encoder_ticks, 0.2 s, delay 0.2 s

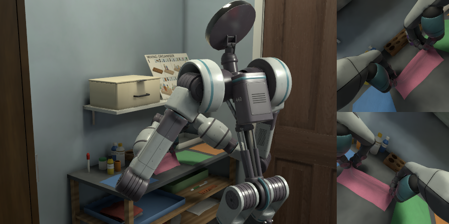R joints 35 14 -37 123 11 -91 18, 558 37 84, 0 -1 -100, 90 43 0, 0, tips 25 57 148, 29 75 153, 7 59 153. L joints 20 36 -24 138 9 -93 47, 498 194 78, 0 0 -100, -99 -13 0, 1, tips 20 -43 152, 30 -61 154, 6 -69 152. Torso joints 511. Base. Camera -1296 1068 718, 86 -47 -19, -48 -88 0
2441,2203,1632,3449,2170,1011,2256,0,25,57,148,29,75,153,7,59,153,2275,2462,1778,3615,2147,990,2581,1,20,-43,152,30,-61,154,6,-69,152,511,0,0,2048

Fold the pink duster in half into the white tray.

2466,2191,1639,3469,2182,961,2258,0,25,75,140,29,60,148,7,50,148,2307,2456,1789,3642,2173,933,2574,0,25,-77,138,28,-38,143,6,-64,150,511,0,0,2048
